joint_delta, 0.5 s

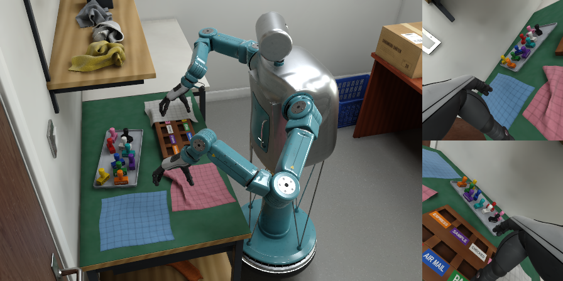R joints 96 64 -93 135 -132 76 -103, 459 -227 926, 1 0 -100, 100 0 1, 96, tips 16 -12 123, 21 106 124, 4 106 125. L joints 65 54 -42 110 61 -80 23, 547 265 967, 0 1 -100, -94 33 1, 96, tips 15 12 123, 21 -106 124, 4 -106 125. Torso joints 255. Base. Camera 671 1245 1901, -20 -77 -61, -97 24 1

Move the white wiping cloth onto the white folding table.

R500498500501500502502500t500500500i500500500m500500500 L499502501500501501499500t500500500m500499500 B511363501
